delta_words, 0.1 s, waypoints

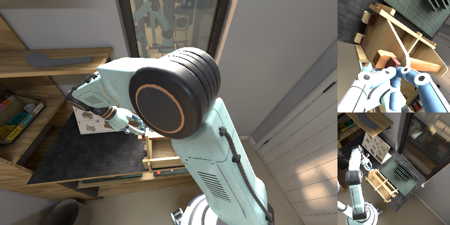R -128 441 309, 56 83 5, 82 -56 8, 0, tips 0 -3 146, 5 8 148, -7 7 148. Base. Camera 696, 0 72 70, 100 0 0

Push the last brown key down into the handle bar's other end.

R right 1 down 4 away 2 tipaway 0 open 1t500505497i491490494m509492495 B500500500
